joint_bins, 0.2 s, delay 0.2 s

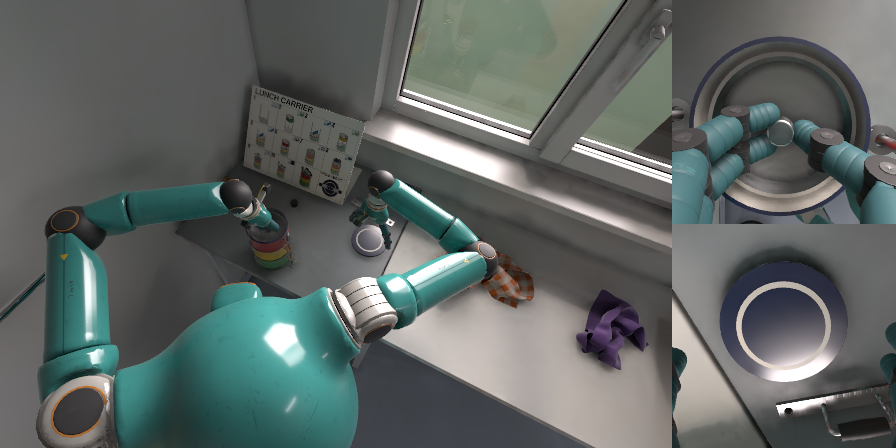R joints 0 77 7 120 79 -96 8, 299 -446 77, -1 0 -100, 94 34 -1, 126, tips 0 -75 145, 12 74 146, -12 74 147. L joints 106 23 -78 100 84 -73 140, 380 -141 181, 21 -23 -95, -79 -62 -2, 8, tips 0 13 145, 12 -11 146, -12 -12 147. Torso joints 483. Base. Camera -151 -88 997, 47 -24 -85, -41 -91 4

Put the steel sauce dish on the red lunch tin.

128 128 128 128 128 128 128 255 128 128 128 128 128 128 128 128 128 127 128 128 128 127 128 128 0 128 128 128 128 128 128 128 128 128 128 128 128 128
